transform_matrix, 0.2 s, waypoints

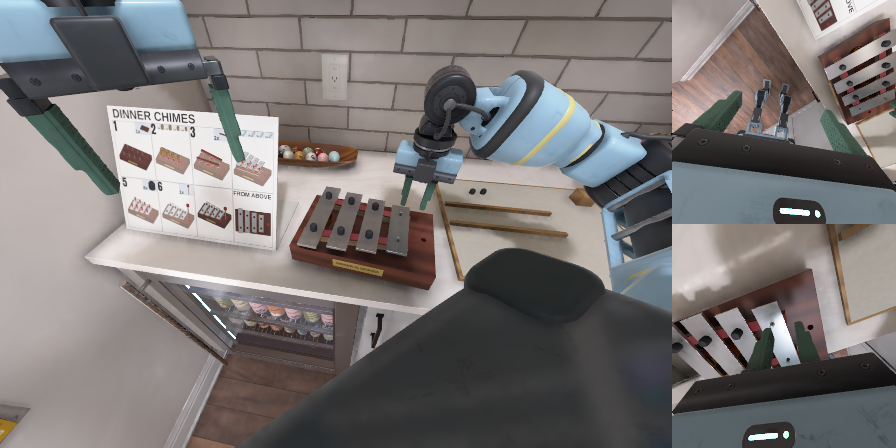R 409 -383 126, 0 1 -100, -79 -62 -1, 30. L 432 -6 318, 0 0 -100, 0 -100 0, 110. Base. Camera 166 -42 438, 61 -36 -71, -51 -86 0
right matrix: 0.615 -0.788 0.003 0.409 -0.788 -0.615 0.005 -0.383 -0.002 -0.006 -1.000 0.126; gripper: 0.030
left matrix: 1.000 0.002 0.001 0.432 0.002 -1.000 -0.002 -0.006 0.001 0.002 -1.000 0.318; gripper: 0.110
base: 0.000 0.000 0.000

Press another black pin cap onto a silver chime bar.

right matrix: 0.551 -0.835 0.007 0.411 -0.835 -0.551 0.003 -0.441 0.002 -0.007 -1.000 0.120
left matrix: 1.000 0.002 0.001 0.432 0.002 -1.000 -0.001 -0.005 0.001 0.001 -1.000 0.318
